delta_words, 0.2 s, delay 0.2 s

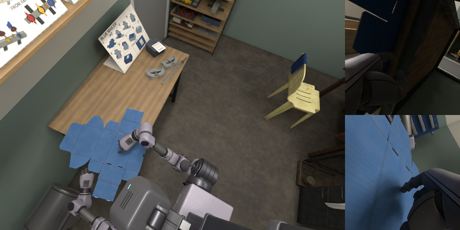R -195 1104 295, -44 86 26, -60 -6 -80, 72, tips 15 -14 123, 26 103 125, 5 44 74, -11 40 66, -27 38 60. L -417 1236 175, -24 45 86, -31 80 -51, 0, tips 33 -78 96, 30 -143 97, 5 -40 64, -11 -38 58, -27 -36 55. Base. Camera 1940, 9 90 42, 99 -10 0

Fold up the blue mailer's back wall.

R right 2 down 8 tipright 1 close 15t506510503i499488503m500500500r500500500l500500499 L right 1 up 9 away 12 tipaway 0 open 1t500500500i500500500m500500500r500500500l500500500 B500500500
